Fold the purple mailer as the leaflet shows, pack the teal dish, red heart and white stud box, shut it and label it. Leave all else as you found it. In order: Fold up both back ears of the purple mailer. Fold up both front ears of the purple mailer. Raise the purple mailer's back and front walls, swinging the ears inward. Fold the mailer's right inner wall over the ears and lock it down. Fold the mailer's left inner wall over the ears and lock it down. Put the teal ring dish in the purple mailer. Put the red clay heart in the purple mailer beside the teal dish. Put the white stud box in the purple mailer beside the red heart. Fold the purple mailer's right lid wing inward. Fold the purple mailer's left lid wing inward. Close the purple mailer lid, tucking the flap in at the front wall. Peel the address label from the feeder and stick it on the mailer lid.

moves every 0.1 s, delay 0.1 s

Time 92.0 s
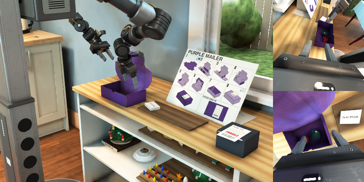C520 R493637641521593529552514416086e519551573 L459619703555553436424500435044e376533746

R542514458493512495506e505495475
R534521463493511496500e501501481
R525523470494509497500e498504487
R513517482497505498500
R505507493
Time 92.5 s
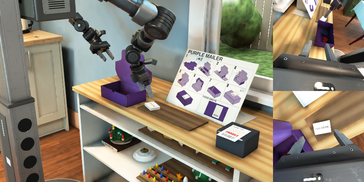C520 R511644621531594514537501407099e520549563 L459619702555553436424500435044e376533746

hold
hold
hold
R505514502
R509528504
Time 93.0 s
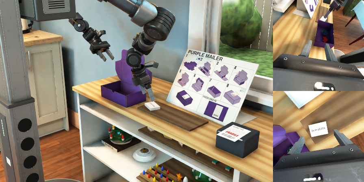C520 R512646620532594513536500407099e520550562 L459620702555553436424500435044e376533746

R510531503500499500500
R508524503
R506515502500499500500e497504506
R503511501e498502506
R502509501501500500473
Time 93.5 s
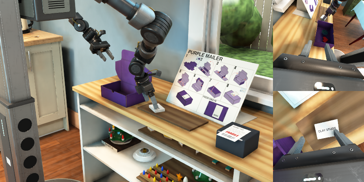C520 R516657621532594512536499407099e517554564 L458619702555553436424500435044e376533746

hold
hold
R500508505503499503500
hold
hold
